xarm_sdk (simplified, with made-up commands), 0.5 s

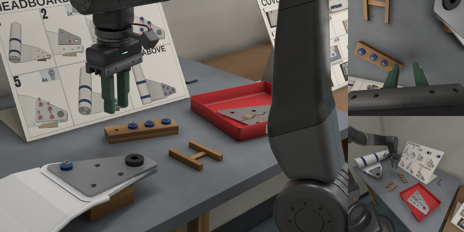R 441 183 102, 0 1 -100, -46 89 0, 30. Base. Camera -519 575 530, 81 -44 -40, -47 -88 1
arm.set_servo_cartesian([441.3, 182.6, 102.2, 179.7, 0.2, -152.5])
arm.set_gripper_position(228)
base.move(0.0, 0.0, 0.0)

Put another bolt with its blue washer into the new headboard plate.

arm.set_servo_cartesian([488.3, 126.8, 79.2, 180.0, -0.1, -100.2])
